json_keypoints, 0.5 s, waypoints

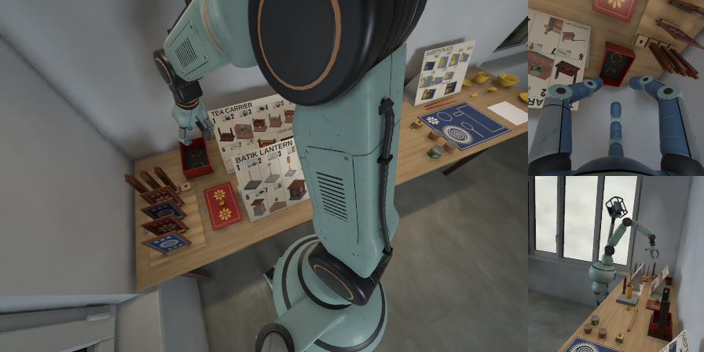R 531 135 1117, 28 10 -95, 38 90 20, 44, tips 0 -30 147, 26 15 147, -26 15 147. Base. Head -32 57. Camera 28 173 1550, 46 -29 -84, -53 -85 0
{"arm": {"points": [497.3, 123.6, 1231.1, 518.9, 106.4, 1110.0, 543.2, 164.1, 1123.0], "thumb": [0.0, -29.8, 146.8], "index": [26.0, 15.1, 147.0], "middle": [-26.0, 14.8, 146.9]}, "base": [0.0, 0.0, 0.000], "head": [-0.559, 1.000]}

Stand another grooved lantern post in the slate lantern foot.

{"arm": {"points": [557.1, 243.3, 1179.5, 560.6, 246.9, 1055.5, 571.9, 306.6, 1073.7], "index": [26.3, 15.1, 147.1], "middle": [-26.1, 14.8, 146.8]}, "base": [0.1, 0.0, 0.000], "head": [-0.557, 0.999]}
